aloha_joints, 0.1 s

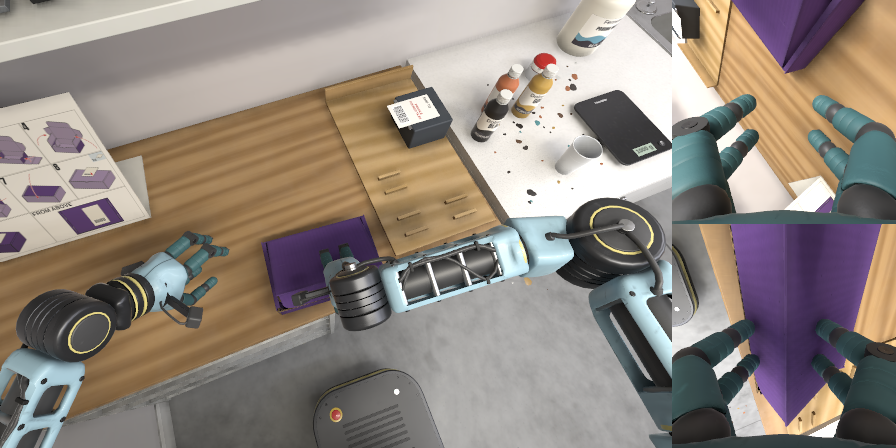R joints 84 16 -97 103 62 -83 92, 457 16 1010, 36 -1 -93, 93 -3 36, 51, tips 18 -33 130, 19 34 130, -19 34 129, -19 -32 131. L joints 59 70 -58 107 94 -57 -21, 534 231 1090, 41 -50 -76, -48 60 -65, 48, tips 18 32 131, 19 -32 131, -19 -33 131, -19 32 131. Torso joints 797. Base. Camera 316 75 1638, 36 -13 -92, -31 -95 1
[1.024, 1.223, -1.019, 1.867, 1.639, -0.987, -0.366, 0.43, 0.018, 0.032, 0.131, 0.019, -0.032, 0.131, -0.019, -0.033, 0.131, -0.019, 0.032, 0.131, 1.473, 0.274, -1.692, 1.797, 1.074, -1.453, 1.614, 0.46, 0.018, -0.033, 0.130, 0.019, 0.034, 0.130, -0.019, 0.034, 0.129, -0.019, -0.032, 0.131, 0.797, 0.000, 0.000, 0.000]

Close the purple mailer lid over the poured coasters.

[1.026, 1.218, -1.019, 1.861, 1.639, -0.989, -0.368, 0.43, 0.019, 0.032, 0.131, 0.019, -0.032, 0.131, -0.019, -0.033, 0.131, -0.019, 0.032, 0.131, 1.425, 0.246, -1.634, 1.598, 1.332, -1.455, 1.397, 0.43, 0.018, -0.033, 0.130, 0.019, 0.030, 0.130, -0.019, 0.031, 0.131, -0.019, -0.033, 0.131, 0.796, 0.000, 0.000, 0.000]
